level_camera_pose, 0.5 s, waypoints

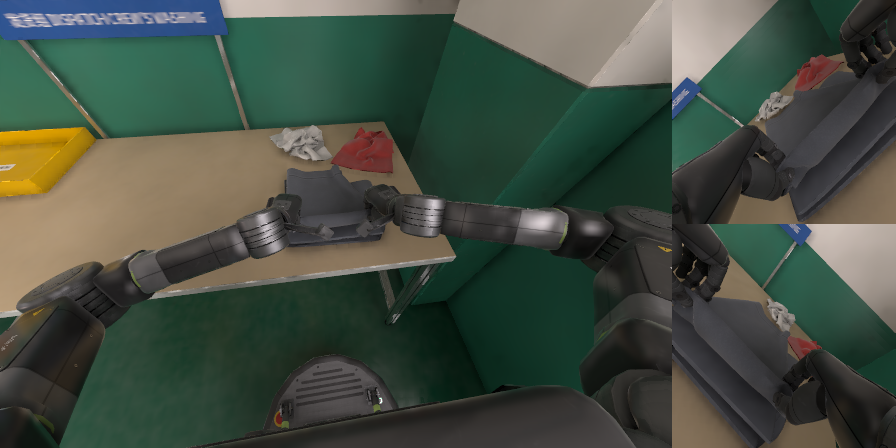R 99 467 402, -4 96 26, -35 -26 90, 1, tips 19 42 122, 17 61 127, 4 57 126, -13 50 122, -28 52 109. L -103 467 372, -4 97 26, -7 25 -96, 0, tips 18 -43 122, 16 -60 126, 4 -54 125, -13 -49 122, -27 -51 109. Base. Head -8 48. Camera 545, 1 79 62, 100 -1 0
R525617350496596526465474590001t500500500i500500500m500500500r500500500l500500500 L474617343496597526493525404000t500500500i500500500m500500500r500500500l500500500 B500500500 E500500

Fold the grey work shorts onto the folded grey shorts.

R525620347496597525466475591000t500525487i503477491m501490495 L475620340496597525493525403000t500476488i504523491m501508496
